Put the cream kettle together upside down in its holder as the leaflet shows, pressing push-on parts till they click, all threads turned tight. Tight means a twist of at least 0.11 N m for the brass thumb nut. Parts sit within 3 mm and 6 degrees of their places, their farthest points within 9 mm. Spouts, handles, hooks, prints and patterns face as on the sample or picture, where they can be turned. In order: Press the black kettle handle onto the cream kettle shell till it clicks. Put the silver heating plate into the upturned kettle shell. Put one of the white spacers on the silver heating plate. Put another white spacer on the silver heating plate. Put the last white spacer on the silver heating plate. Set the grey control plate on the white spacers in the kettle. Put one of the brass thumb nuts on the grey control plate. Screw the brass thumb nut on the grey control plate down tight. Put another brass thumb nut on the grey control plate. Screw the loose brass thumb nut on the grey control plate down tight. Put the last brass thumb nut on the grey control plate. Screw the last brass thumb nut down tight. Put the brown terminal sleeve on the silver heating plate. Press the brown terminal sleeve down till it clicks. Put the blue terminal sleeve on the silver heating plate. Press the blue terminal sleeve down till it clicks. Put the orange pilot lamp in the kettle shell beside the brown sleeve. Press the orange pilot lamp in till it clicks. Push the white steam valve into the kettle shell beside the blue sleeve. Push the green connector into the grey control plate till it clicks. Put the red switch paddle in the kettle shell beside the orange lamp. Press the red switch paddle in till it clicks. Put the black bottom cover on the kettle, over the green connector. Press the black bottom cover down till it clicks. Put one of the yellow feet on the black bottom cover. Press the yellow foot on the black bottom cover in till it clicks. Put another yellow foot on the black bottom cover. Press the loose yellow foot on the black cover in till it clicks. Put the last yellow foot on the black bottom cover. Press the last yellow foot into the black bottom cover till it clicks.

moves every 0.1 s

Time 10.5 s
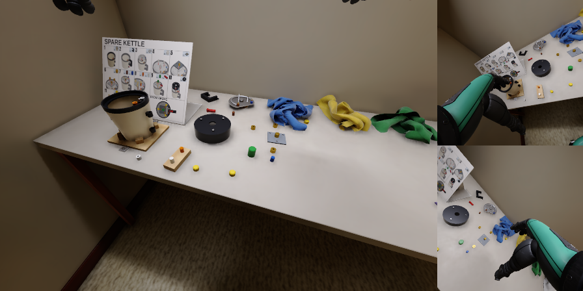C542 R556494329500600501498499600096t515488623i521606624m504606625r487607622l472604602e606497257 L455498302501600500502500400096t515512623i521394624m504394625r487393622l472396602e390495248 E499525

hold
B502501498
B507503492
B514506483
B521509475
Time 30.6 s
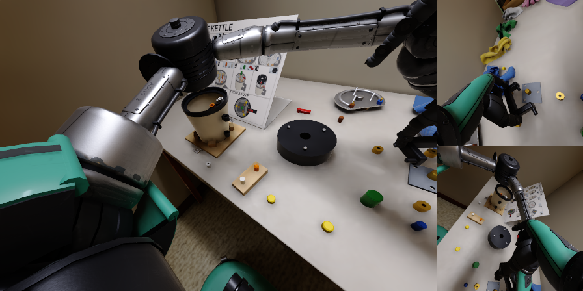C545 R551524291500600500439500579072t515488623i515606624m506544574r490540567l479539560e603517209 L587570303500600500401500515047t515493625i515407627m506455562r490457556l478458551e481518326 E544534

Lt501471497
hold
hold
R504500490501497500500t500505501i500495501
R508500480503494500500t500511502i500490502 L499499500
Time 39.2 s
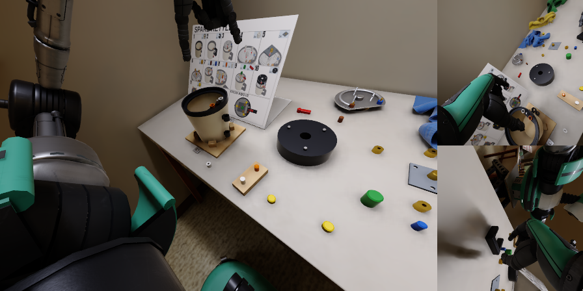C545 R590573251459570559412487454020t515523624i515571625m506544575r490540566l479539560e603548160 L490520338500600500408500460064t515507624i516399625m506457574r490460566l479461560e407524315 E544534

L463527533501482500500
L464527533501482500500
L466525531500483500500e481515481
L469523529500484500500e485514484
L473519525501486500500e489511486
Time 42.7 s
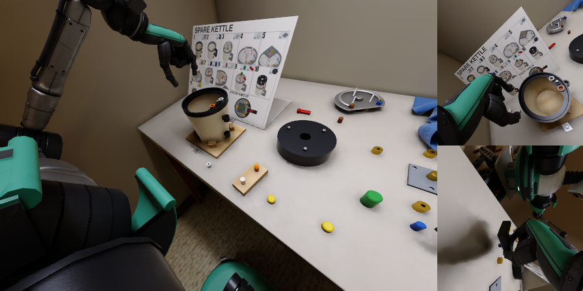C545 R578574264463577551409479464003t515533624i516558625m506544565r490541557l478541552e604552170 L465538361499600501433500426032t515484624i515417626m506457574r490460566l479461560e393536300 E544534

R471483526484509504500e505502529 Lt500492500i500512500
R471483526484509504500e504500531 Lt500499500i500505500
R471483526484509504500m500501499r499501499l500501499e503498532 Lt500499500i500505500
R471483526484509504500 Lt501496499i501507499
R472483526484509504500 Lt502478495i503524494m500500498r500500498l500499498
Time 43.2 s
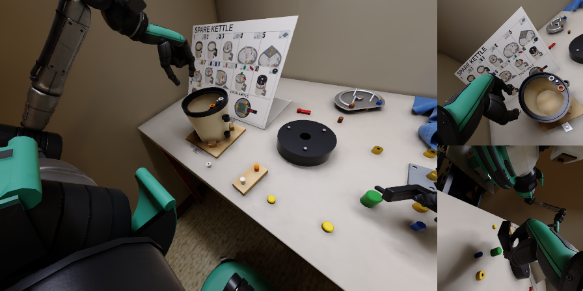C545 R563566277464587532407466487004t515533624i516558625m506545562r490542556l478542551e606552186 L465538361499600501433500426019t515477624i516430625m506457574r490460566l479461560e393536300 E544534

R472484526484509504500 Lt500496499i500505499m500500501r499500500l500499500
R472486526484509503500 Lt500505501i499493501m500500501r500500501
R472487526484509503500e497490534 Lr500500501l500500501
R472490526484509504500e495490533
R472492526484509504500e493492532
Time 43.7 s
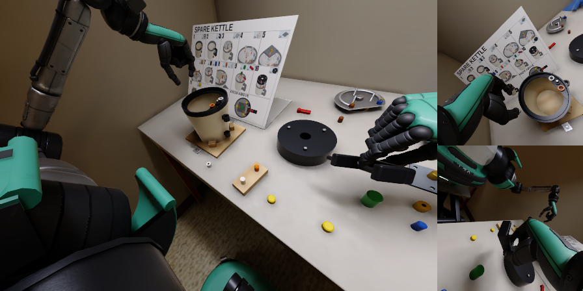C545 R548560289462592511409460513004t515533624i516558625m506545562r490542556l478542551e604548204 L465538361499600501433500426021t515478624i515428625m506457574r490460566l478460559e393536300 E544534

R472496526484509503500e491493532
R472498526484509503500e489494532
R472499526484509503500e488494530
R472499526485509503500e486494529
R472500526485510503500e485494528
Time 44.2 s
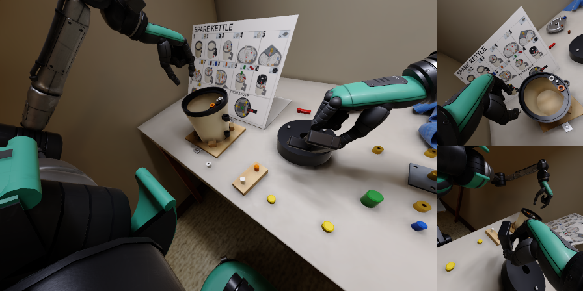C545 R533559302457590490415463538004t515533624i516558625m506545562r490542556l478542551e598545221 L465538361499600501433501426021t515479624i515428625m506457574r490460566l478460559e393536300 E544534

R472500526484510504500e483494528
R472501526484509504500e482494528
R472501526484509503500
R472502526485509503500
R472503525485509503500t503520493r500501500
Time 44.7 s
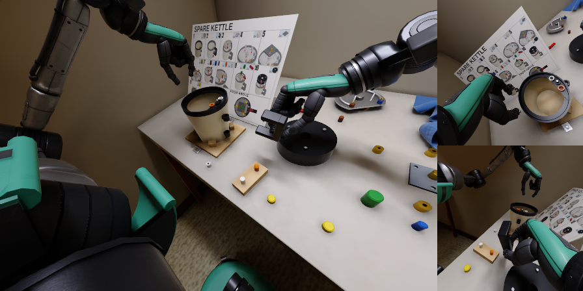C545 R518559315449581472425473560004t515533624i516558625m506545562r490542556l478542551e588542235 L465538360499600501433500426021t515479624i515428625m506457574r490460566l478460559e393536300 E544534

R472505525484509503500
R472506526485509503500e472495524
R472508526487508503500e471490523
R473508525490506502500e469491521
R476508521494504501500e469496518
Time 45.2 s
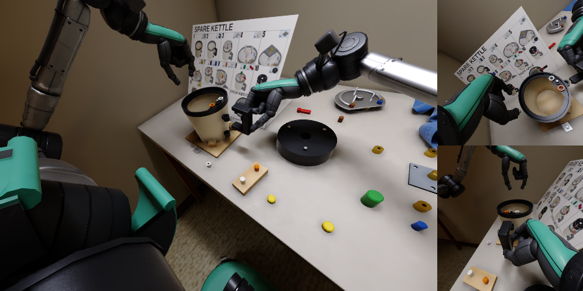C545 R503563327441571461434486574004t515533624i516558625m506545562r490543556l478542551e572539248 L465538360499600501433500426021t515479624i515428625m506457574r490460566l478460559e393536300 E544534

R480507517e473500514
R486505512e480500510
R491503508e486500506
R496500504
hold
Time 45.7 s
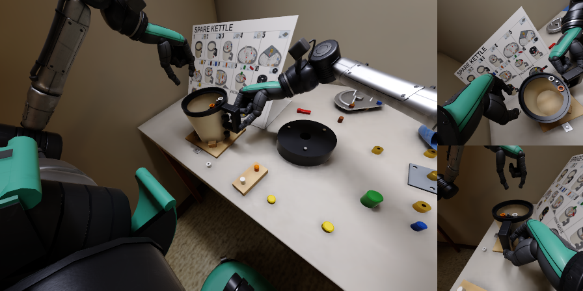C545 R498565332441570461435487575004t515533624i516558625m506545562r490543556l478542551e562538253 L465538361499600501433500426021t515479624i515428625m506457574r490460566l478460559e393536300 E544534

hold
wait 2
R500500500
R500500500498500499500 L500503500
R499501499496501496500 L500510500499500500500
R499501499496501495500 L500516500
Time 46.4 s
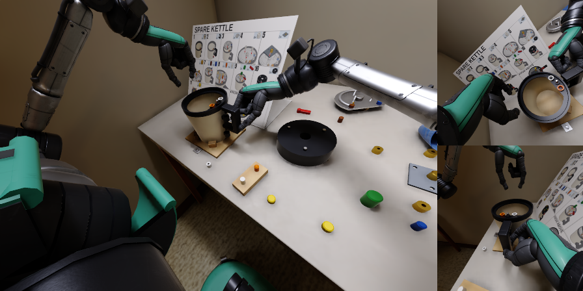C545 R498565332442571459435490576004t515533624i516558625m506545562r490543556l478542551e561538253 L465540361499600501433500426021t515479624i515428625m506457574r490460566l478460559e392536299 E544534

L500517500
L500514499500501500500
L500509499
R500499500 L500505500
hold
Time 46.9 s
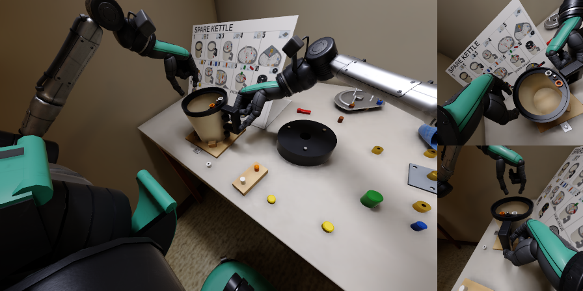C545 R498566332444571458435493576004t515533624i516558625m506545562r490543556l478542551e561537253 L465546361499600500432500426021t515479624i515428625m506457574r490460566l478460559e391537297 E544534

hold
hold
R500500500
R500503500
R500505499
R500505499
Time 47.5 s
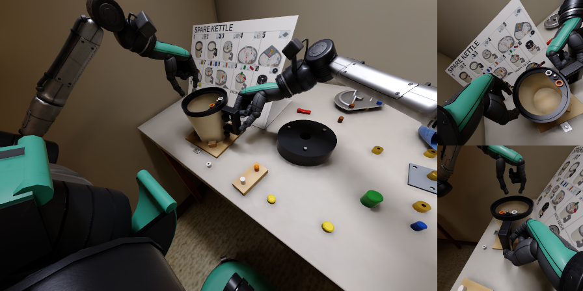C545 R498567332444571458435493576004t515533624i516558625m506545562r490543556l478542551e561538253 L465547361499600500432500426021t515479624i515428625m506457574r490460566l478460559e391537296 E544534

R500505500t504520493
R500505500
R500505500
R501506500499500500500
R500499500500500500500
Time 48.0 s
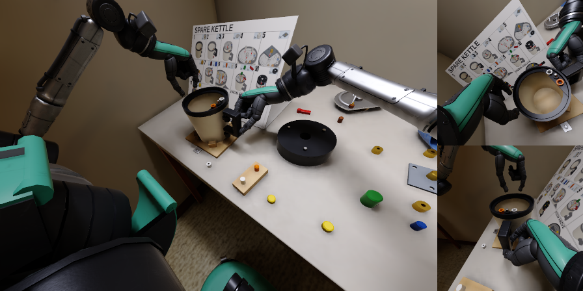C545 R498569332444571458435493576004t515533624i516558625m506545562r490543556l478542551e560539254 L465546361499600500432500426021t515479624i515428625m506457574r490460566l478460559e391537297 E544534

hold
R499497500500500500500
hold
hold
R500499500
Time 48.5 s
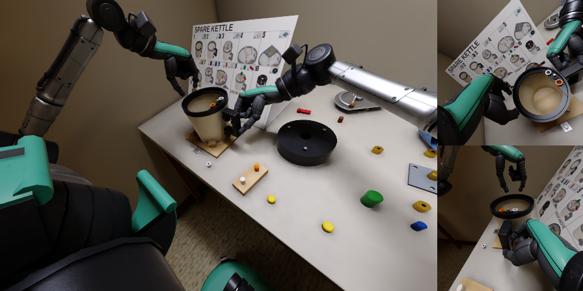C545 R498568332444571458435493576004t516533624i516558625m506545562r490543556l478542551e561539254 L465546361499600500432500426021t515479624i515428625m506457574r490460566l478460559e391537297 E544534

R501498500
R501494500
R501493499
R500495499
hold
